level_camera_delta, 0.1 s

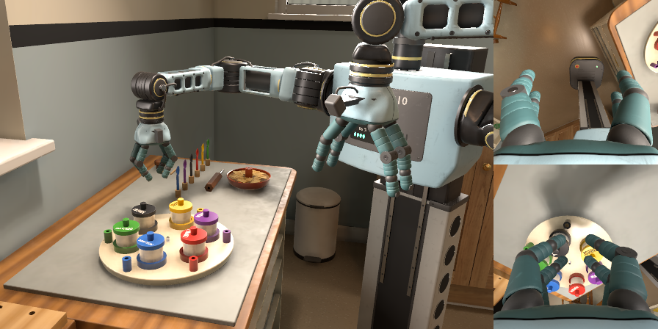R -229 396 1065, 0 100 0, 84 0 54, 27, tips 19 -21 131, 19 21 131, -19 21 131, -19 -21 131. L 176 226 626, 0 100 0, -68 0 74, 112, tips 19 66 131, 19 -66 131, -19 -66 131, -19 66 131. Base. Camera 561, 1 33 94, 100 -2 0

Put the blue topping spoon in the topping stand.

R507501551500525500501t500500500i500500500m500501500r500500500 L500500500500500500500 B500500500
